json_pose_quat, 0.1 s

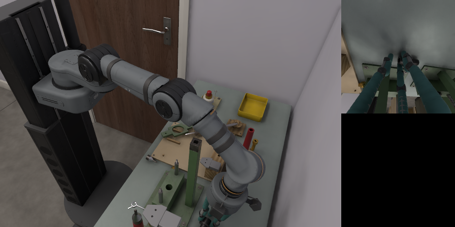R 639 -198 12, -19 -6 -98, 76 -65 -11, 29. Base. Camera 654 -574 805, -26 68 -68, 93 36 0
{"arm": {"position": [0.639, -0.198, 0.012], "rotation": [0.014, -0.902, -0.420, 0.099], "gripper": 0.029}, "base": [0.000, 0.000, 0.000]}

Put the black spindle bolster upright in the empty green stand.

{"arm": {"position": [0.639, -0.198, 0.014], "gripper": 0.020}}
